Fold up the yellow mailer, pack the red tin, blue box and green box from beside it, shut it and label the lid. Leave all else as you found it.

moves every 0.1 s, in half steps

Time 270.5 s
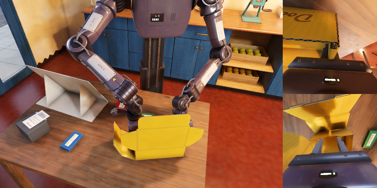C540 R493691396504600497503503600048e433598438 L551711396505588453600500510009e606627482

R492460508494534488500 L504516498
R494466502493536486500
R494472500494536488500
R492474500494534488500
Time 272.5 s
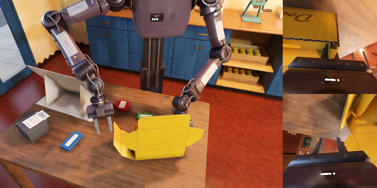C540 R458677387515587454598493519045e401583469 L551711396505588453600500510009e606627482

R472562489498518490500
R494578496500508492500
R512582502500502492500
R524580505500500494500
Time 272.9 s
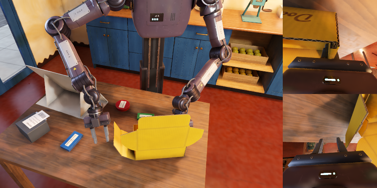C540 R455693385518586452598486511045e404590469 L551711396505588453600500510009e606627482

R546554506500498494500e525538483
R574518509500498492500
R588486511501500486500
R591468515505500476500
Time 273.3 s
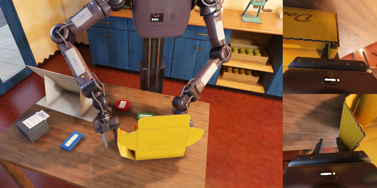C540 R468698386523585452597479510044e408597466 L551711396505588453599500510009e606628482

R599470516505498468500
R595480516505498468500
R587492515503498478500
R577500513
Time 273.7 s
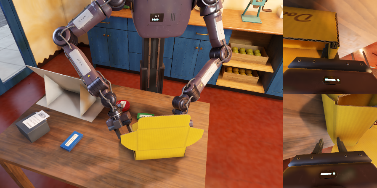C540 R488693389541579454590458510045e411600466 L551711396505588453599500510009e606628482

R558504510
R542506508e518514487
R524504505500500500500
hold
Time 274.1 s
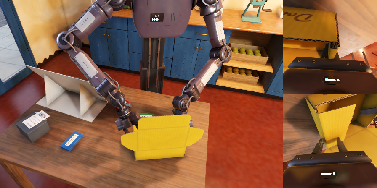C540 R496694390542578454590458510045e414604464 L551711396505588453599500510009e606628482

hold
R508512504500500508500
R508524506499502518500
R508532506497502526500
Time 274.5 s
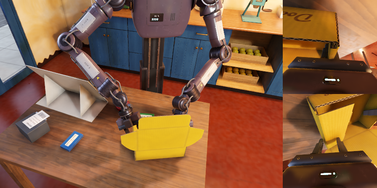C540 R496695390536580453593464509045e416605463 L551711396505588453599500510009e606627482

R508534504499500528500
R506534502499498530500
R506536502497498530500
R504536502497500526500
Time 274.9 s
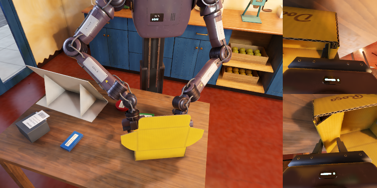C540 R497702390516585451599487510046e423610460 L551711396505588453599500510009e606627482

R504534502499500522500
R504526502501500516500
R502518502500500510500
R502510502
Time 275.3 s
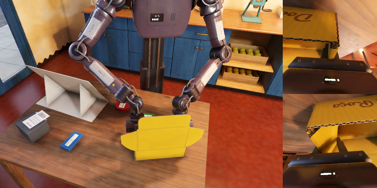C540 R497707390505586450600500509046e428613457 L551711396505588453599500510009e606627482

hold
hold
R494506500500500500490
R488508498500500500490
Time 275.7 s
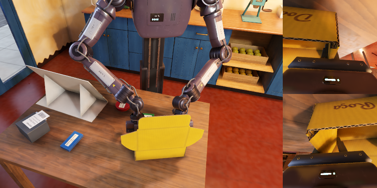C540 R497707390505586450600500509045e428613457 L551711396505588453599500510009e606628482

R480508497500500500460
R480506497500500500460
R486502499500500500464
hold
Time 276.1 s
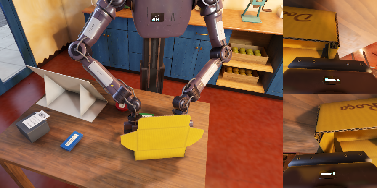C540 R494709390505586450600500510020e427613458 L551711396504588453599500510009e606628482

R492498498
hold
R506496502e502496492
R506494500
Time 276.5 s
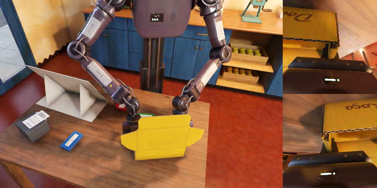C540 R493708390505586450600500510008e426612458 L551711396505588453599500510009e606627482

hold
hold
hold
hold
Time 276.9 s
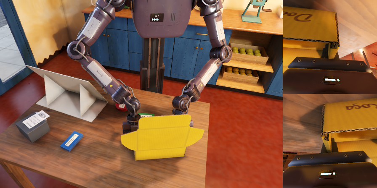C540 R493708390504586450600501510008e426612457 L551711396505588453599500510009e606627482

R508498502500500498509
R508500502
R508504502
R508506502
